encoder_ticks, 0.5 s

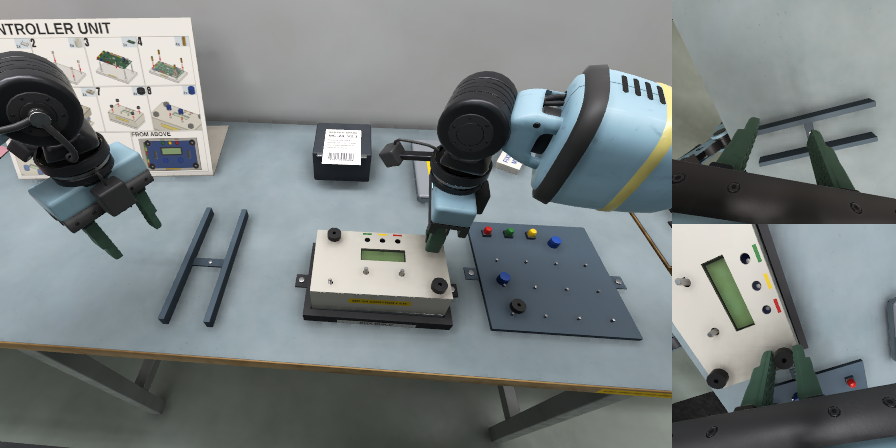R joints 115 30 -90 97 87 -89 -16, 517 -122 891, 0 0 -100, 99 -12 0, 21. L joints 134 61 -109 111 -85 83 -70, 471 319 917, -1 0 -100, 87 -48 -1, 55. Torso joints 393. Base. Head 4 50. Camera 196 5 1292, 64 5 -77, 7 -100 0
3356,2390,1021,3153,3038,1037,1867,21,3567,2738,804,3312,1086,2988,1250,55,393,0,0,2048,2094,2616

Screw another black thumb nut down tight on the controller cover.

3350,2394,1034,3158,3032,1034,2572,11,3568,2738,805,3313,1086,2989,1250,55,392,0,0,2048,2094,2616
